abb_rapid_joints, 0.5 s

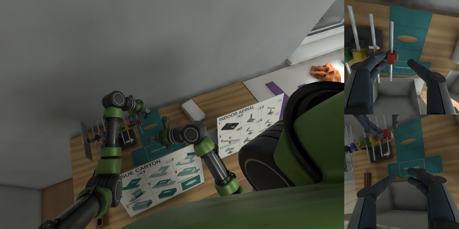R joints -11 -27 137 47 -73 98, 374 -67 1011, 42 22 -88, -3 -97 -25, 24, tips 0 -21 145, 12 20 146, -12 20 146. L joints -19 17 88 40 -87 115, 542 -21 944, 0 -6 -100, 3 -100 6, 46, tips 0 21 146, 12 -42 151, -12 -42 151. Torso joints 718. Base. Camera 94 -27 1708, 47 -18 -87, -36 -93 0
T_ROB_R: MoveAbsJ [-11.2,-26.7,136.7,47.3,-73.4,98.5], vmax, fine, tool0;
T_ROB_R: g_MoveTo 23.9;
T_ROB_R: Set_thumb [0.0,-20.8,145.3];
T_ROB_R: Set_index [11.5,20.3,146.3];
T_ROB_R: Set_middle [-11.5,20.1,146.4];
T_ROB_L: MoveAbsJ [-18.8,16.7,88.1,40.3,-87.2,115.1], vmax, fine, tool0;
T_ROB_L: g_MoveTo 45.9;
T_ROB_L: Set_thumb [0.0,20.9,145.8];
T_ROB_L: Set_index [11.5,-42.4,151.2];
T_ROB_L: Set_middle [-11.5,-41.7,151.3];
Set_torso [718.4];
Set_base [0.0,0.0,0.0];

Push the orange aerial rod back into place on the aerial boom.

T_ROB_R: MoveAbsJ [-11.0,-26.8,136.7,47.5,-73.4,98.2], vmax, fine, tool0;
T_ROB_R: g_MoveTo 24.3;
T_ROB_R: Set_thumb [0.0,-20.4,145.1];
T_ROB_R: Set_index [11.5,20.7,146.5];
T_ROB_R: Set_middle [-11.5,20.0,146.4];
T_ROB_L: MoveAbsJ [-17.8,17.7,95.0,41.0,-93.6,119.6], vmax, fine, tool0;
T_ROB_L: g_MoveTo 62.1;
T_ROB_L: Set_thumb [0.0,24.9,143.7];
T_ROB_L: Set_index [11.5,-49.4,147.0];
T_ROB_L: Set_middle [-11.5,-51.1,147.0];
Set_base [0.0,0.1,0.0];
